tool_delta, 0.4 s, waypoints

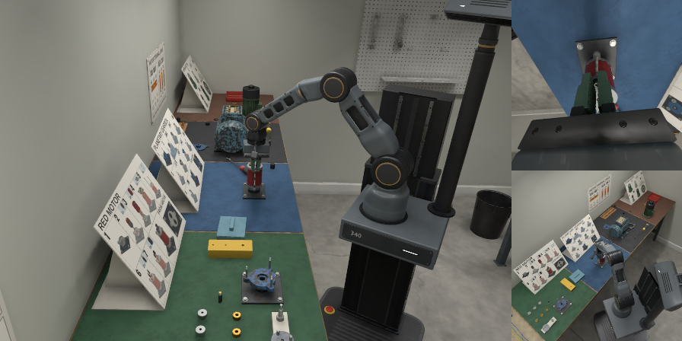R 24 706 1436, 0 100 0, -99 0 -11, 8. Base. Camera 840, 2 45 89, 100 -4 0

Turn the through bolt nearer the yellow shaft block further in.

R500500499500499518493 B500500500
